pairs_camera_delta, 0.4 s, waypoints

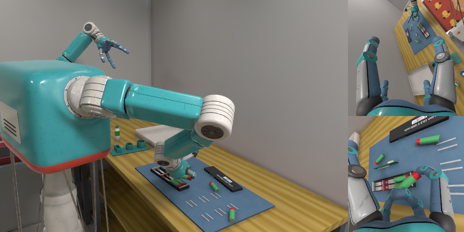R 38 231 1148, 33 49 80, -33 86 -39, 67, tips 0 -98 106, 37 0 124, 0 -17 79, -36 0 124. L -294 -301 1463, 65 69 -31, -71 41 -58, 126, tips 0 73 123, 73 0 123, 0 -73 123, -73 0 123. Camera 619, 1 -96 -27

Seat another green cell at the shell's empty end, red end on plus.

R: position x=-48 y=-25 z=+78 rotation rx=+0.7 ry=+13.0 rz=+3.0 grip=-1 thumb thumb_x=+0 thumb_y=-1 thumb_z=-1 index index_x=-14 index_y=+0 index_z=-3 middle middle_x=+0 middle_y=+0 middle_z=+0 ring ring_x=+13 ring_y=+0 ring_z=-3 | L: position x=+0 y=+0 z=+0 rotation rx=+0.0 ry=+0.0 rz=+0.0
